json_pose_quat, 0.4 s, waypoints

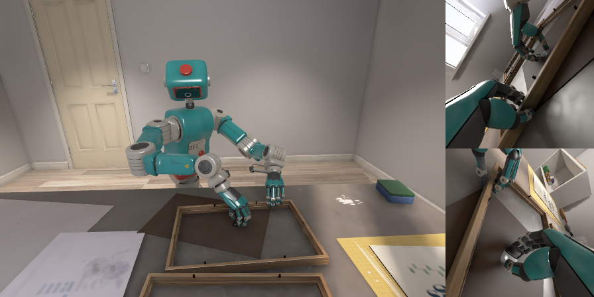R 489 -175 16, 0 0 -100, 97 26 0, 19, tips 9 17 82, 14 47 83, 2 46 83, -7 51 79, -18 46 72. L 510 -61 17, 20 -28 -94, -54 77 -34, 8, tips 10 -20 82, 14 -39 83, 3 -38 83, -9 -34 81, -19 -34 72. Camera 827 -549 385, -68 66 -32, 70 71 -3
{"right": {"position": [0.489, -0.175, 0.016], "rotation": [0.000, 0.609, 0.793, 0.001], "gripper": 0.019, "thumb": [0.009, 0.017, 0.082], "index": [0.014, 0.047, 0.083], "middle": [0.002, 0.046, 0.083], "ring": [-0.007, 0.051, 0.079], "little": [-0.018, 0.046, 0.072]}, "left": {"position": [0.510, -0.061, 0.017], "rotation": [0.052, -0.295, 0.940, -0.164], "gripper": 0.008, "thumb": [0.010, -0.020, 0.082], "index": [0.014, -0.039, 0.083], "middle": [0.003, -0.038, 0.083], "ring": [-0.009, -0.034, 0.081], "little": [-0.019, -0.034, 0.072]}}

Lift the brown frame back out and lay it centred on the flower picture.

{"right": {"position": [0.489, -0.176, 0.016], "index": [0.014, 0.046, 0.083], "middle": [0.001, 0.046, 0.083], "ring": [-0.008, 0.047, 0.080], "little": [-0.018, 0.047, 0.072]}, "left": {"gripper": 0.000, "thumb": [0.010, -0.036, 0.077], "index": [0.013, -0.030, 0.080], "middle": [0.003, -0.034, 0.080], "ring": [-0.008, -0.030, 0.079]}}
